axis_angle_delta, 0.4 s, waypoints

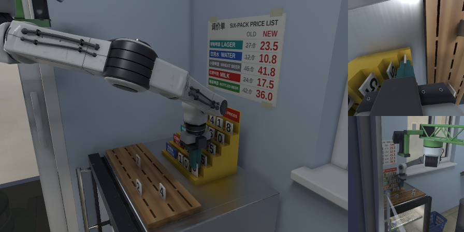R 862 -61 67, 0 1 -100, -100 -6 0, 4. Base. Camera 490 -752 492, 37 88 -30, 92 -40 -1

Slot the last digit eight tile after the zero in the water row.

position: 0.0 0.0 -1.1; gripper: 0.0
base: 0.0 0.0 0.0
